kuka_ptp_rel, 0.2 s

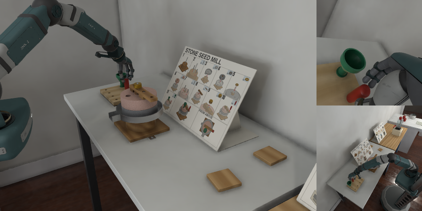R joints -46 52 73 17 0, 544 525 84, 0 0 -100, 70 72 0, 31, tips 15 24 124, 24 69 125, 6 70 125. Torso joints 659. Base. Camera 365 -887 579, 21 88 -42, 97 -25 -5

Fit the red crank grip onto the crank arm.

PTP_REL {A1 -0.01, A2 0.82, A3 -0.09, A4 -0.72, A5 0.01}
GRIP(14.6)
SET_thumb({thumb_x -0.5, thumb_y -0.5, thumb_z 0.0})
SET_index({index_x -0.5, index_y 0.0, index_z 0.1})
SET_middle({middle_x -0.5, middle_y 0.0, middle_z 0.1})
